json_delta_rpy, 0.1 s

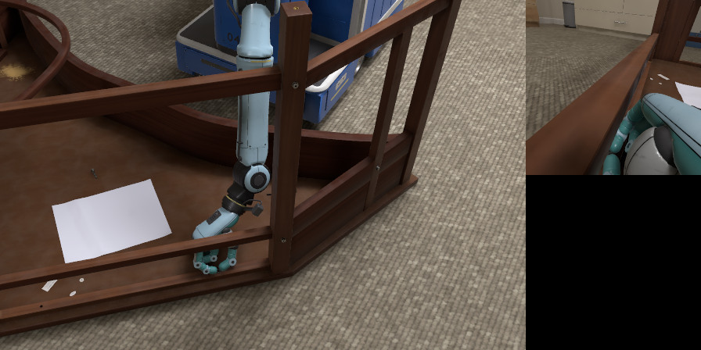R 975 311 38, 34 33 -88, 76 -64 5, 0, tips 21 40 128, 22 63 131, 7 52 84, -11 49 75, -25 47 68. Camera 1666 823 1287, -60 -34 -72, -51 86 2

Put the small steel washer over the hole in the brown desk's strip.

{}
